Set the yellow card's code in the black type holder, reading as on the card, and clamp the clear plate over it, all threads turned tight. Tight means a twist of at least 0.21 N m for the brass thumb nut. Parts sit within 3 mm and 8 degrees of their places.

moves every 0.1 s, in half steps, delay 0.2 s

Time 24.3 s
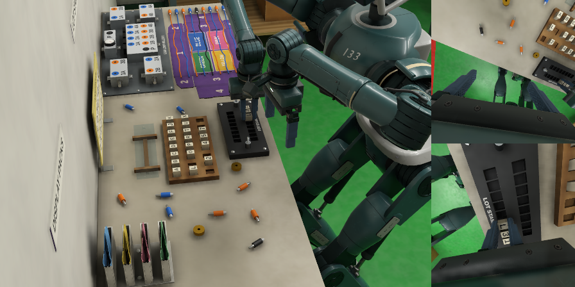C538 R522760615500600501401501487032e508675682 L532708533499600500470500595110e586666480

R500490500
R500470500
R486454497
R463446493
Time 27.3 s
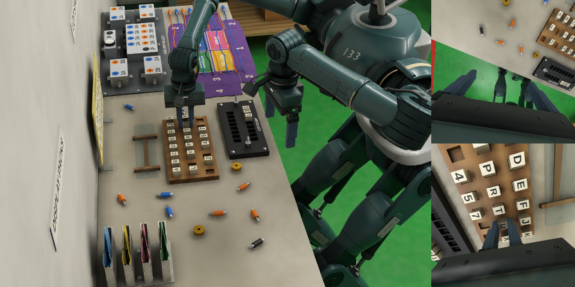C538 R476760606500600501401500488019e503680672 L532708533499600500470500595110e586666480

R517440502
R538432503
R569448505
R597476507e520472528
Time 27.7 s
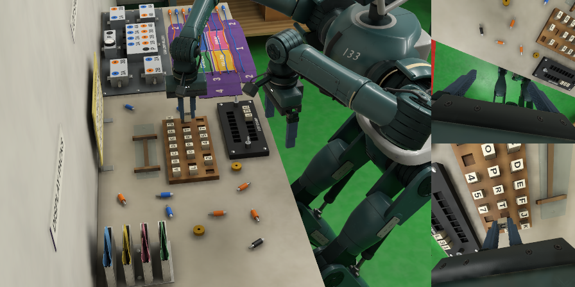C538 R480748607500600501401500488019e505675675 L532708533499600500470500595110e586666480

R609494509e518478527
R611500510499500497500e516482521
R611502510e513484515
R607506510e509486504
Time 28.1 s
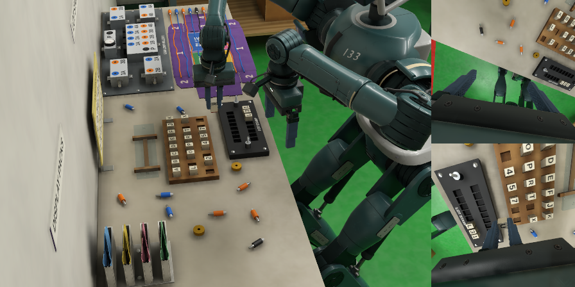C538 R503745609500600501401500488019e509670681 L532708533499600500470500595110e586666480

R584526505e499496493
R558546504
R530550501
R509542500
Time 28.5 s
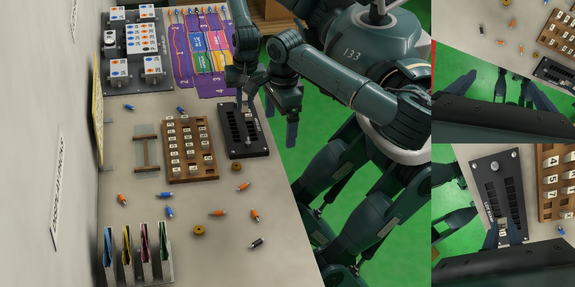C538 R521750611500600501401500488019e510669680 L532708533499600500470500595110e586666480

R500528500
R498514499
R498506499
hold
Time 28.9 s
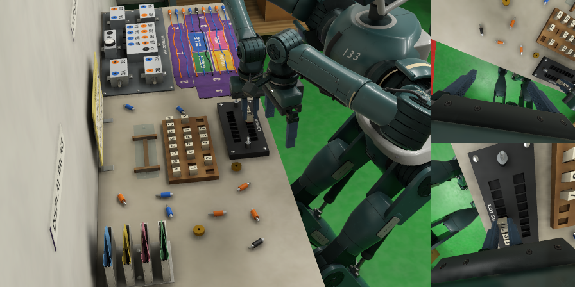C538 R522757611501600501401501488019e508672678 L532708533499600500470500595110e586666480

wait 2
R500500500
R500502500
R500506500
R500510500
R500510500
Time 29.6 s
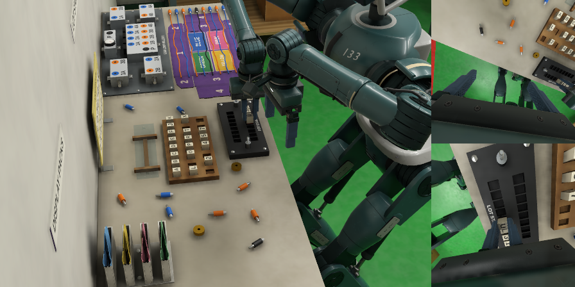C538 R522757611500600501401500488019e507672678 L532708533499600500470500595110e586666480

R500510500
R500512500
hold
hold
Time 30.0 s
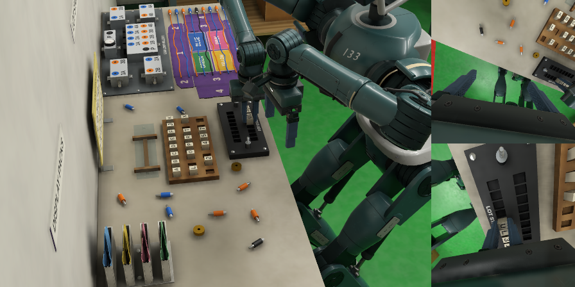C538 R522760611500600501401501488019e507674677 L532708533499600500470500595110e586666480

R500500500
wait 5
R502500501500500500513
hold
hold
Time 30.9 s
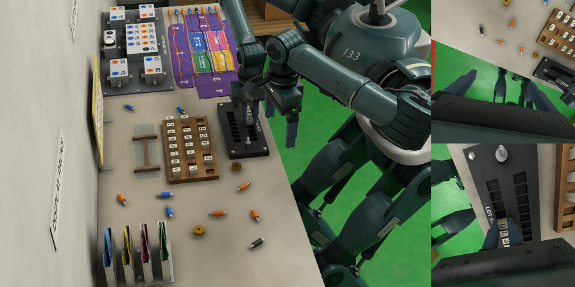C538 R522760611500600501401500488025e507674677 L532708533499600500470500595110e586666480

hold
R500490500
R500470500
R485454499
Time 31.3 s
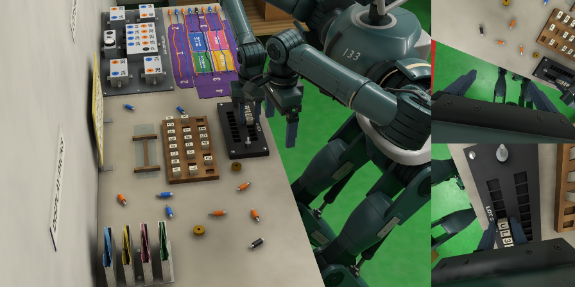C538 R522758611500600501401501488032e507673678 L532708533499600500470500595110e586666480

R462446497
R435456493
R413478491
R402496492e493510492
